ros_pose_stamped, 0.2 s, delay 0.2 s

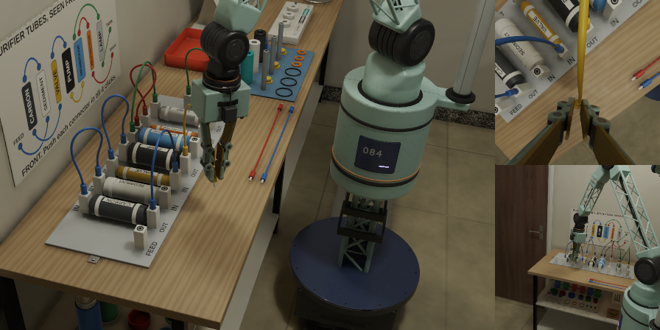R 556 -393 130, 8 -3 -100, -67 74 -7, 13. Base. Camera 1765 -29 1075, -79 -18 -59, -26 96 5
pose: {position: {x: 0.5564, y: -0.3927, z: 0.1301}, orientation: {x: -0.359, y: 0.933, z: -0.025, w: 0.031}}
gripper: {position: 0.0135}
base: {forward: 0.0000, left: 0.0000, turn_left: 0.000}

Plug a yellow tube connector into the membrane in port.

pose: {position: {x: 0.4726, y: -0.4080, z: 0.1438}, orientation: {x: -0.430, y: 0.896, z: -0.071, w: -0.083}}
gripper: {position: 0.0000}
